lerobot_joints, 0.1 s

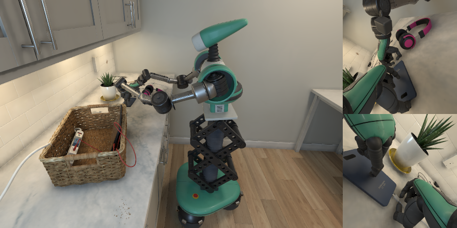R joints 44 34 -34 101 20 -83 33, 590 -215 911, 5 -14 -99, 100 -3 6, 6, tips 17 32 106, 18 63 108, 7 43 74, -10 40 66, -21 39 59. L joints 74 9 -58 56 86 -68 -60, 595 -68 933, 15 -10 -98, 4 99 -10, 44, tips 17 -7 124, 15 -87 125, 6 -44 74, -10 -40 67, -21 -39 59. Torso joints 259. Base. Camera 211 1142 1494, 5 -88 -47, -100 -6 1
{"right_j1.pos": 44.1, "right_j2.pos": 34.1, "right_j3.pos": -34.4, "right_j4.pos": 100.5, "right_j5.pos": 20.4, "right_j6.pos": -82.9, "right_j7.pos": 32.6, "right_grip.pos": 7, "right_thumb_x.pos": 17.2, "right_thumb_y.pos": 31.5, "right_thumb_z.pos": 106.1, "right_index_x.pos": 17.7, "right_index_y.pos": 62.7, "right_index_z.pos": 108.0, "right_middle_x.pos": 6.7, "right_middle_y.pos": 43.1, "right_middle_z.pos": 73.9, "right_ring_x.pos": -9.7, "right_ring_y.pos": 40.3, "right_ring_z.pos": 65.8, "right_little_x.pos": -20.9, "right_little_y.pos": 39.2, "right_little_z.pos": 59.2, "left_j1.pos": 73.8, "left_j2.pos": 8.6, "left_j3.pos": -58.0, "left_j4.pos": 56.4, "left_j5.pos": 86.4, "left_j6.pos": -68.0, "left_j7.pos": -60.1, "left_grip.pos": 46, "left_thumb_x.pos": 17.2, "left_thumb_y.pos": -6.6, "left_thumb_z.pos": 124.2, "left_index_x.pos": 15.1, "left_index_y.pos": -87.3, "left_index_z.pos": 125.5, "left_middle_x.pos": 6.3, "left_middle_y.pos": -43.5, "left_middle_z.pos": 74.2, "left_ring_x.pos": -10.0, "left_ring_y.pos": -39.9, "left_ring_z.pos": 66.6, "left_little_x.pos": -21.1, "left_little_y.pos": -39.4, "left_little_z.pos": 59.2, "t1.pos": 258.6, "forward.pos": 0.0, "left.pos": 0.0, "turn_left.pos": 0.0}

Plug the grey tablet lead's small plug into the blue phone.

{"right_j1.pos": 44.9, "right_j2.pos": 32.2, "right_j3.pos": -34.9, "right_j4.pos": 99.5, "right_j5.pos": 16.7, "right_j6.pos": -86.1, "right_j7.pos": 37.1, "right_grip.pos": 7, "right_thumb_x.pos": 17.7, "right_thumb_y.pos": 31.1, "right_thumb_z.pos": 106.9, "right_index_x.pos": 17.5, "right_index_y.pos": 62.6, "right_index_z.pos": 108.1, "right_middle_x.pos": 6.7, "right_middle_y.pos": 43.9, "right_middle_z.pos": 73.7, "right_ring_x.pos": -9.8, "right_ring_y.pos": 40.3, "right_ring_z.pos": 65.9, "right_little_x.pos": -20.7, "right_little_y.pos": 39.2, "right_little_z.pos": 59.2, "left_j1.pos": 73.6, "left_j2.pos": 7.9, "left_j3.pos": -58.8, "left_j4.pos": 54.7, "left_j5.pos": 85.9, "left_j6.pos": -68.1, "left_j7.pos": -60.8, "left_grip.pos": 30, "left_thumb_x.pos": 18.3, "left_thumb_y.pos": -9.7, "left_thumb_z.pos": 124.5, "left_index_x.pos": 17.0, "left_index_y.pos": -78.5, "left_index_z.pos": 125.6, "left_middle_x.pos": 6.3, "left_middle_y.pos": -43.6, "left_middle_z.pos": 73.9, "left_ring_x.pos": -10.0, "left_ring_y.pos": -39.8, "left_ring_z.pos": 66.6, "left_little_x.pos": -21.5, "left_little_y.pos": -39.5, "left_little_z.pos": 58.4, "t1.pos": 258.0, "forward.pos": 0.0, "left.pos": 0.0, "turn_left.pos": 0.0}
